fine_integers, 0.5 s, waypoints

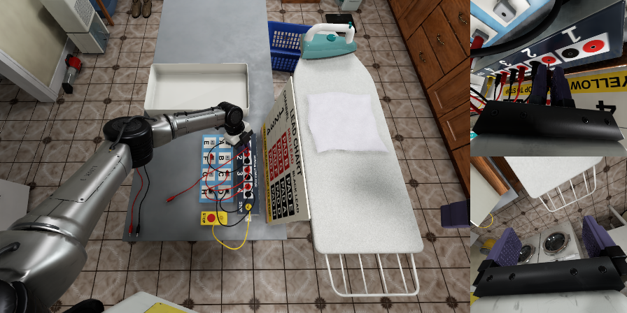R 355 -376 477, 0 0 -100, 0 -100 0, 94. L 545 80 82, -21 -42 -89, 89 -46 1, 10. Head 17 69. Camera 213 17 850, 34 11 -93, 30 -96 0
35514,-37558,47678,-31407,-16,5,9400,54461,8018,8234,24137,14670,-5890,1042,3006,12015

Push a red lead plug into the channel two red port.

35514,-37548,47671,-31408,-23,6,9400,54459,8023,7034,24136,14674,-5893,0,3028,12015
